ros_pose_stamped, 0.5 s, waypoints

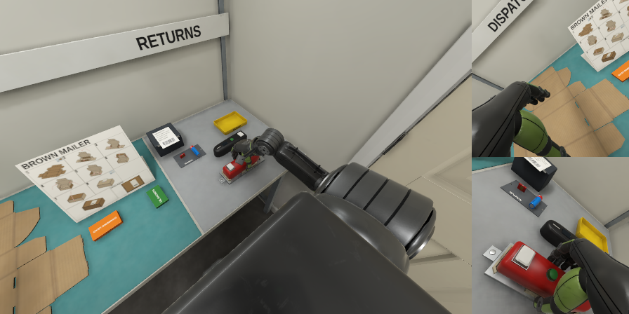R 388 -322 39, 0 1 -100, 100 1 0, 62, tips 15 8 124, 21 85 125, 4 85 125, -12 86 122, -27 88 109. L 350 443 272, 0 0 -100, -100 0 0, 96, tips 15 12 123, 21 -106 124, 4 -106 125, -13 -107 122, -28 -104 102. Base. Head -39 52. Camera 79 -46 595, 49 -39 -78, -62 -78 0
right_pose: {position: {x: 0.3876, y: -0.3221, z: 0.0388}, orientation: {x: -0.704, y: -0.710, z: -0.003, w: 0.006}}
right_gripper: {position: 0.0620}
right_thumb: {thumb_x: 0.0152, thumb_y: 0.0080, thumb_z: 0.1244}
right_index: {index_x: 0.0210, index_y: 0.0849, index_z: 0.1254}
right_middle: {middle_x: 0.0040, middle_y: 0.0850, middle_z: 0.1254}
right_ring: {ring_x: -0.0124, ring_y: 0.0860, ring_z: 0.1217}
right_little: {little_x: -0.0275, little_y: 0.0880, little_z: 0.1090}
left_pose: {position: {x: 0.3503, y: 0.4431, z: 0.2723}, orientation: {x: 0.707, y: -0.707, z: 0.000, w: 0.000}}
left_gripper: {position: 0.0960}
left_thumb: {thumb_x: 0.0150, thumb_y: 0.0120, thumb_z: 0.1231}
left_index: {index_x: 0.0211, index_y: -0.1056, index_z: 0.1242}
left_middle: {middle_x: 0.0040, middle_y: -0.1062, middle_z: 0.1253}
left_ring: {ring_x: -0.0126, ring_y: -0.1069, ring_z: 0.1215}
left_little: {little_x: -0.0282, little_y: -0.1044, little_z: 0.1022}
base: {forward: 0.0000, left: 0.0000, turn_left: 0.000}
head: {pan: -0.673, tilt: 0.900}

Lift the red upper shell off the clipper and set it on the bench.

right_pose: {position: {x: 0.3891, y: -0.3234, z: 0.0408}, orientation: {x: -0.705, y: -0.709, z: -0.006, w: 0.005}}
right_gripper: {position: 0.0622}
right_thumb: {thumb_x: 0.0153, thumb_y: 0.0067, thumb_z: 0.1244}
right_index: {index_x: 0.0210, index_y: 0.0862, index_z: 0.1258}
right_middle: {middle_x: 0.0040, middle_y: 0.0853, middle_z: 0.1254}
right_ring: {ring_x: -0.0125, ring_y: 0.0858, ring_z: 0.1217}
right_little: {little_x: -0.0272, little_y: 0.0879, little_z: 0.1090}
left_pose: {position: {x: 0.3506, y: 0.4431, z: 0.2722}, orientation: {x: 0.707, y: -0.707, z: 0.000, w: 0.000}}
base: {forward: -0.0001, left: -0.0004, turn_left: -0.001}
